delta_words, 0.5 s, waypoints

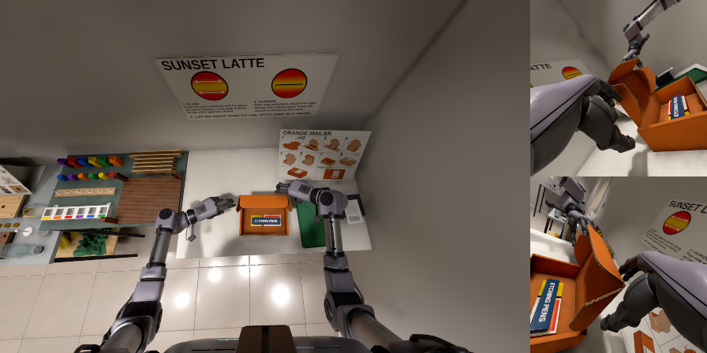R 95 787 214, -35 93 11, -81 -36 47, 82, tips 15 -2 124, 25 95 125, 5 95 125, -11 40 66, -27 38 59. L -176 832 168, 60 74 30, -67 67 -33, 70, tips 15 -4 125, 24 -89 126, 5 -89 126, -11 -40 66, -27 -38 60. Base. Camera 976, 0 93 36, 100 0 0

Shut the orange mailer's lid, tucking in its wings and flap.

R left 19 near 11t500500500i500500500m500500500r500500500l500500500 L right 18 up 1 near 5 close 1t500500500i500500500m500500500r500500500l500500499 B500500500
